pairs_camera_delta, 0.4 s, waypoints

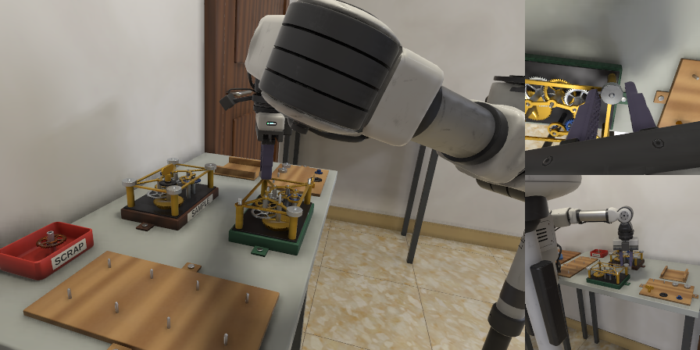R 7 -10 677, -6 94 33, -6 -33 94, 30. Base. Camera 294, 6 -94 -33

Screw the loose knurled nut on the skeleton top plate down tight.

position x=+0 y=-1 z=+0 rotation rx=+3.3 ry=-52.4 rz=-18.0 | base forward=+0 left=+0 turn_left=+0.0
